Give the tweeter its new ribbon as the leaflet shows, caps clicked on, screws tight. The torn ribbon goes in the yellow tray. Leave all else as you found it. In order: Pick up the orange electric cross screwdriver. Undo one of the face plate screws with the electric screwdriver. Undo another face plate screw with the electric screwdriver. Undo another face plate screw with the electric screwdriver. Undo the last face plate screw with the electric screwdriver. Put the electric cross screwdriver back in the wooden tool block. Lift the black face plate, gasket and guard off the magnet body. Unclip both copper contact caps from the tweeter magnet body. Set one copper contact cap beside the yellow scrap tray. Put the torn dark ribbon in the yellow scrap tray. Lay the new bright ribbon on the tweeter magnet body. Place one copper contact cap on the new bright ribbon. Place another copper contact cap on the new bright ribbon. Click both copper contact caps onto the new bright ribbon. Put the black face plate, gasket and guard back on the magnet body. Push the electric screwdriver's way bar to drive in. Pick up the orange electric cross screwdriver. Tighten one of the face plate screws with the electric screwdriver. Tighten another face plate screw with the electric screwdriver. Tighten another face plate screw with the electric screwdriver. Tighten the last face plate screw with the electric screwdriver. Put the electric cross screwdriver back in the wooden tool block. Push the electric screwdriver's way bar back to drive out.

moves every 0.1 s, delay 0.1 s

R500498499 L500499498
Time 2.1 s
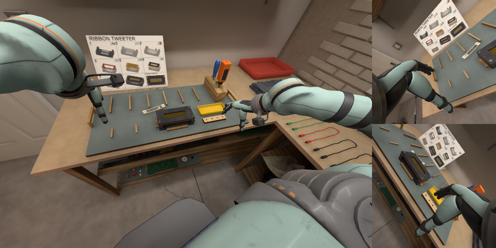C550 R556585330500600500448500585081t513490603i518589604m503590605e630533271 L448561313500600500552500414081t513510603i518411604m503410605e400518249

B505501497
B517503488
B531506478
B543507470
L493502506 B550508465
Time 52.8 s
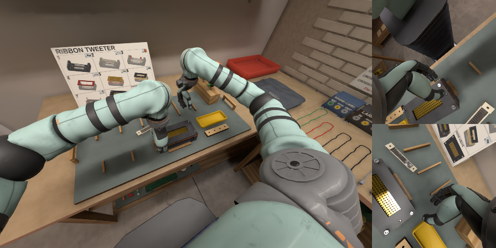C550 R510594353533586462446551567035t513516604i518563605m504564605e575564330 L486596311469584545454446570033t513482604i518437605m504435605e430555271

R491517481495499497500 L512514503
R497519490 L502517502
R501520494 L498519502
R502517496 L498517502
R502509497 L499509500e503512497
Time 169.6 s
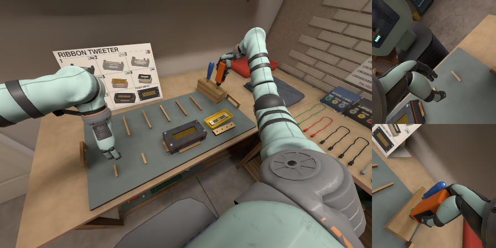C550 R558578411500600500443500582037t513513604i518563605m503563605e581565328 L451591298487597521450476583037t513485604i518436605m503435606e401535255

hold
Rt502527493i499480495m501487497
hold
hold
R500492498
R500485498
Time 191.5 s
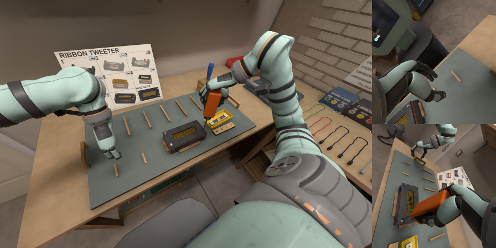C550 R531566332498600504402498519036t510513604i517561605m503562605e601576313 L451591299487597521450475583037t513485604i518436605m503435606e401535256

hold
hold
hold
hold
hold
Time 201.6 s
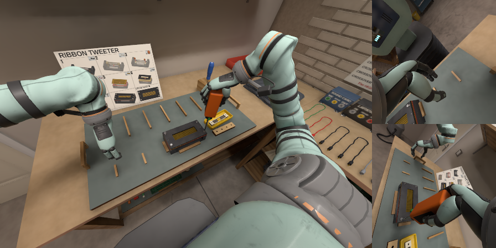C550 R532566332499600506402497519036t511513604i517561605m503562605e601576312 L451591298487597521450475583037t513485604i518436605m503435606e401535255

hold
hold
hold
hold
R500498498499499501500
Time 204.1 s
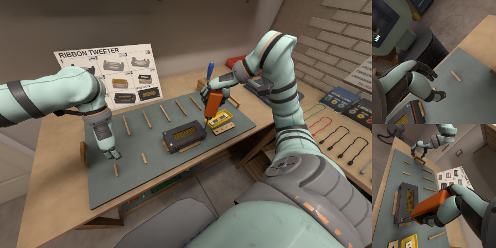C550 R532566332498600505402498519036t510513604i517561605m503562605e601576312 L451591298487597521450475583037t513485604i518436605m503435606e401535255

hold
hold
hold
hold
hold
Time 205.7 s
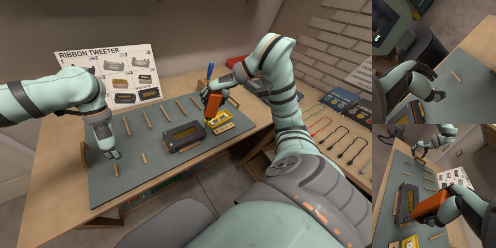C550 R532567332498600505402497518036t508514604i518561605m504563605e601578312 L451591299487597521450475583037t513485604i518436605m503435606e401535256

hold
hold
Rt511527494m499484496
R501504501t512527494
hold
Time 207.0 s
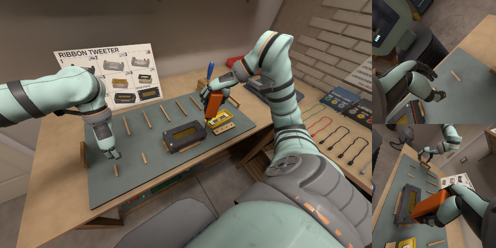C550 R532566332498600504400497504036t510513604i518561605m504563606e600577312 L451591298487597521450476583037t513485604i518436605m503435606e401535255

R500494497500497499500t509529492m500487496e496498504
R500492497e497497504
R500489497500500500500e500493504
R498482495
R495477492t502529492m500488496
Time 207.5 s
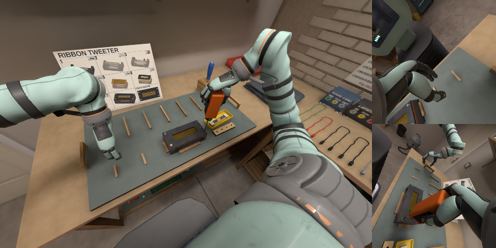C550 R532565331497600504400497496036t514513604i518561606m504562606e599575313 L451591298487597521450476583037t513485604i518436605m503435606e401535254

R485480487501502500500
R475488483500504500500
R465493479500505501500e480493517
R460498478499505501500e473496520
R458499478499504501500e470493520
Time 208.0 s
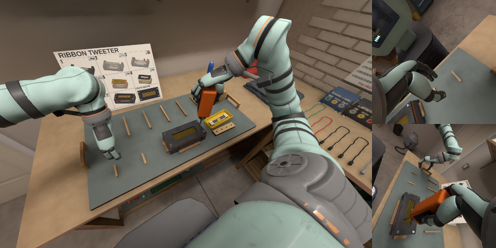C550 R519560324497600505400497501036t513513604i517561606m503561606e592568322 L451591298487597521450475583037t513485604i518436605m503435606e401535255

R458498478499504501500e467490520
R460497477500505501500e465489520
R463499478500504501500
R474502484
R487504490500501502500
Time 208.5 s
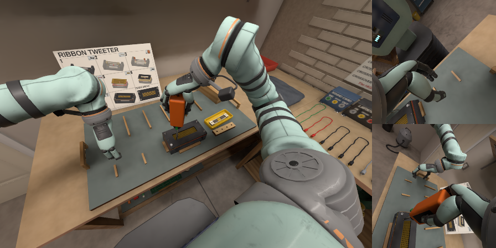C550 R499560313498600504400498509036t514513604i517561606m503561606e576562331 L451591298487597521450476583037t513485604i518436605m503435606e401535255

R495503495
hold
hold
Rt501529492m501489496
hold
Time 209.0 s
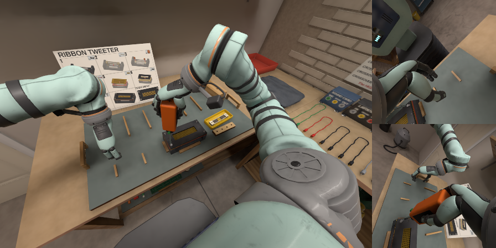C550 R496562312496600504401496510036t514513604i517561606m503561606e574563331 L451591298487597521450475583037t513485604i518436605m503435606e401535255

R500499501499500498500
R500500503498500497500
R500501502
R500502499
R499502498
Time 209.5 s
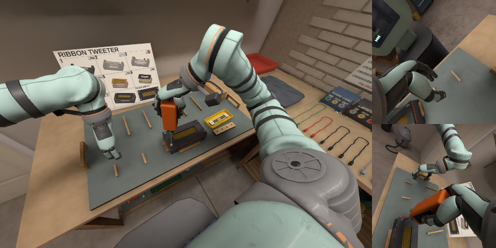C550 R496563313499600502401499510036t513513604i517561606m503561606e575564330 L451591298487597521450476583037t513485604i518436605m503435606e401535255

R499502498
R500501498
R500500498
R500500499
hold
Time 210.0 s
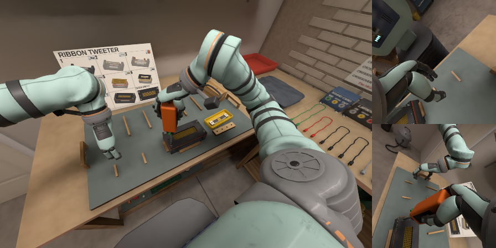C550 R496565313499600502401498510036t513513604i517561606m503561605e575565330 L451591298487597521450475583037t513485604i518436605m503435606e401535255

hold
R500502499
R500504499
R500504499e497509498
hold
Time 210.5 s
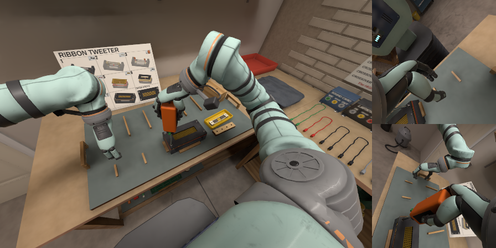C550 R496565313499600502401498510036t513513604i517561605m503561605e574566331 L451591298487597521450475583037t513485604i518436605m503435606e401535255

hold
hold
R500504499
hold
R500504499
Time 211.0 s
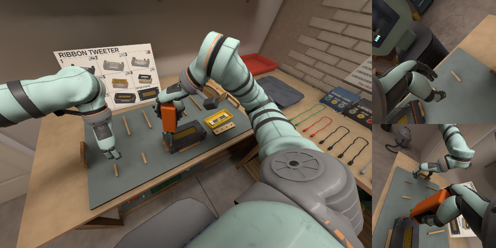C550 R496565313499600502401498510036t513513604i517561605m503561605e574567330 L451591298487597521450475583037t513485604i518436605m503435606e401535255

hold
R500504499
Rt500529492m500490497
R500504499
hold
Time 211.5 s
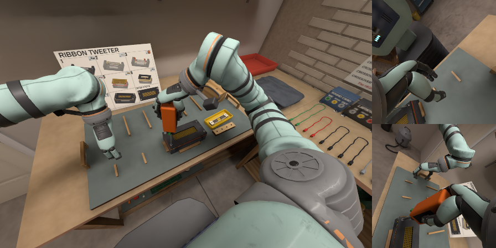C550 R496566313499600502401498510036t512513604i517561605m503562605e574567330 L451591298487597521450475583037t513485604i518436605m503435606e401535255

hold
hold
R501504499
hold
hold
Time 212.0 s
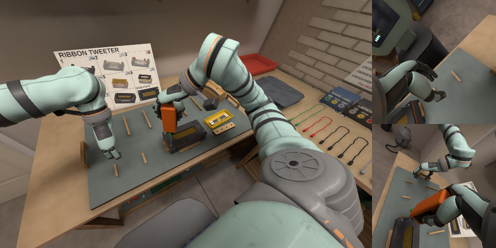C550 R496566313499600502401498510036t512513604i517561605m503562605e574567330 L451591298487597521450475583037t513485604i518436605m503435606e401535255

hold
hold
R500504499
hold
hold
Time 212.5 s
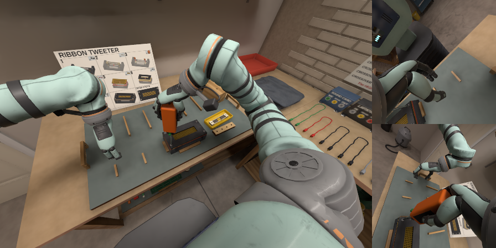C550 R496566313499600502401498510036t512513604i517561605m503562605e574567330 L451591298487597521450475583037t513485604i518436605m503435606e401535255

hold
hold
hold
R500504499t502529492
hold
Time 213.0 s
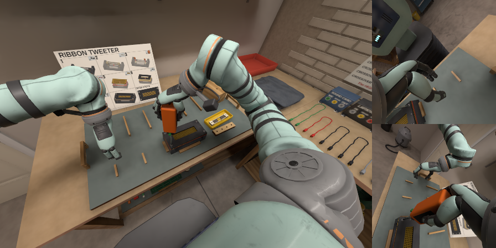C550 R496566313499600502401498510036t511513604i517561605m503562605e574568330 L451591298487597521450475583037t513485604i518436605m503435606e401535255

Rt506528492
hold
Rt510527493m500486496
Rt512527493
hold
Rt513527493
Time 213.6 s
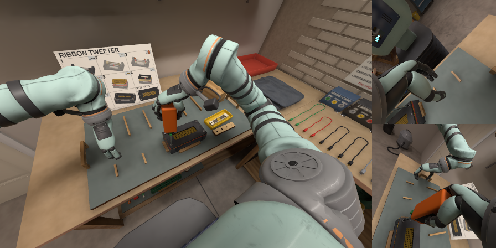C550 R496567313498600501400498508036t507514603i519561605m505564606e574569330 L451591298487597521450475583037t513485604i518436605m503435606e401535255

hold
R501503501501501499500t514528493
R501501500501496499500
R501499500502490499500
R501497499501487499500t514528492m498486496
R501496498500487499500
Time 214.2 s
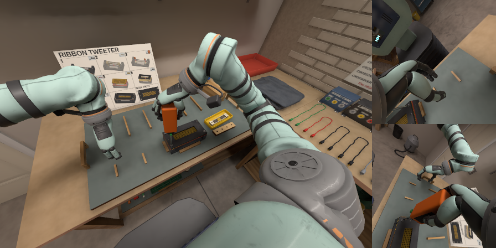C550 R496566313498600502400498496036t511513604i518561605m504563606e574569329 L451591298487597521450476583037t513485604i518436605m503435606e401535255

R501495498500491500500i499481494m499488497
R501494498501497500500e496502500
R501492497e496498501
R500489497500500500500t506529492m501490497e497493503
R499482495e496486506
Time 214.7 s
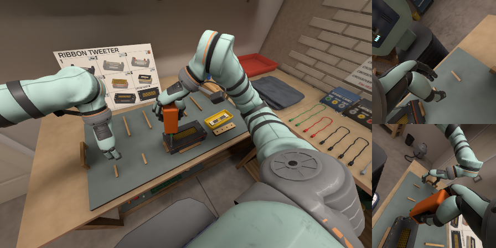C550 R496565313498600501401498484036t516512604i518561605m502561606e572571329 L451591298487597521450476583037t513485604i518436605m503435606e401535254

R497477494t500529492m501489496
R494482501501506499500
R492494511500511499500
R490499519500514500500
R489499522500515501500
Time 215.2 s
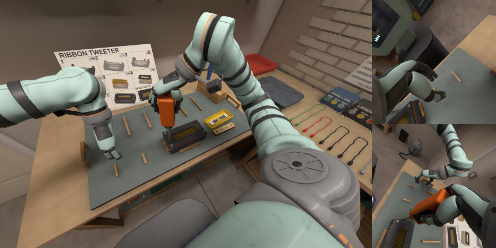C550 R494560316499600502400499494036t516512604i517561605m503560605e570564332 L451591298487597521450475583037t513485604i518436605m503435606e401535255

R489498521500515501500e493503502
R490499518501514501500
R493502511501510501500
R496505504501506501500
R499504501
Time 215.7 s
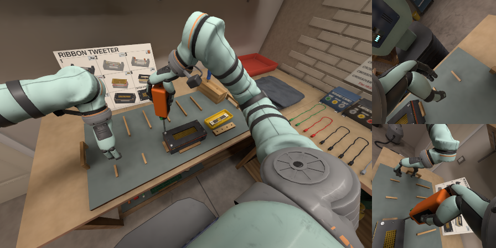C550 R489561325498600502402497518036t516512604i517561605m503561605e568563332 L451591298487597521450475583037t513485604i518436605m503435606e402535255

hold
hold
hold
R500499501499500499500
R500500504
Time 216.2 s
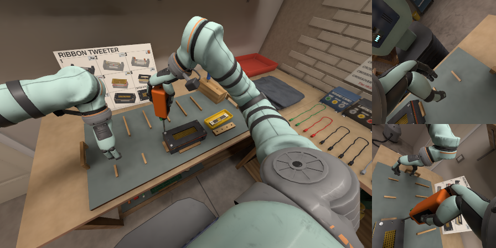C550 R489562326498600502402497519036t516512604i517561605m503561605e568565332 L451591298487597521450476583037t513485604i518436605m503435606e401535255

R500501502
R500501499
R500501498
R500501498500499500500
R500501498
